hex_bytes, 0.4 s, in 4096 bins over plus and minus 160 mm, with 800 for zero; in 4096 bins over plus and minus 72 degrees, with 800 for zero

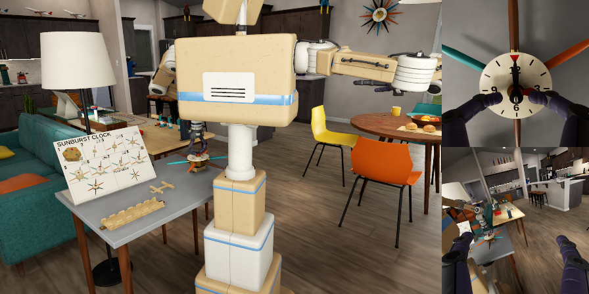R 577 143 1172, -55 14 82, 82 27 50, 126, tips 0 -74 146, 0 74 147. L -142 541 1549, -1 100 1, 69 0 73, 35, tips 0 26 130, 0 -25 130. Base. Camera 637, -1 31 95, 100 2 0

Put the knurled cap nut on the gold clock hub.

8008008008008008000008008008008008008008257EE76D7F880D7F9B91800800800800800800800800800
